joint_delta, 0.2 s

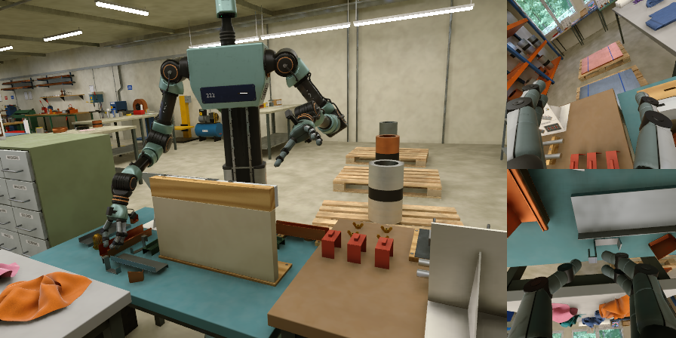R joints -8 21 82 13 -48 -68, 460 -411 87, 45 -13 -88, 35 94 3, 29, tips 0 -24 146, 12 23 147, -12 22 147. L joints -15 35 130 17 -42 76, 535 287 426, 91 -14 -39, -34 -78 -52, 126, tips 0 75 145, 12 -74 147, -12 -74 147. Torso joints 878. Base. Camera 1520 326 614, -96 -17 -23, -15 99 -6

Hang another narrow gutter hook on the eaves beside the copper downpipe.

R569479483487358486493t500503499i500497499m500497499 L501499498502500498500 B500500500
